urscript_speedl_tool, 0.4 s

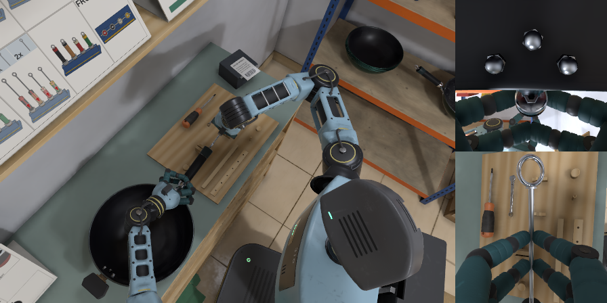R 75 904 567, -3 92 40, 82 25 -51, 0, tips 18 -8 131, 19 9 131, -19 8 131, -19 -8 131. L -47 976 406, 55 37 75, -81 0 59, 19, tips 19 18 108, 19 -18 107, -19 -4 107, -19 4 106. Base. Camera 1090, 8 88 46, 100 -9 0

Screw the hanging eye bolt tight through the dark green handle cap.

speedl(in_tool([-0.008, 0.000, 0.004, 0.00, 0.00, 0.00]), a=5) # right
rq_move(255) # right
set_thumb([0.000, 0.000, 0.000]) # right
set_index([0.000, 0.000, 0.000]) # right
set_middle([0.000, 0.000, 0.000]) # right
set_ring([0.000, 0.000, 0.000]) # right
speedl(in_tool([0.000, 0.000, 0.000, 0.00, 0.00, 0.00]), a=5) # left
rq_move(245) # left
set_thumb([0.000, 0.000, 0.000]) # left
set_index([0.000, 0.000, 0.000]) # left
set_middle([0.000, 0.000, 0.000]) # left
set_ring([0.000, 0.000, 0.000]) # left
set_base([0.000, 0.000, 0.000])
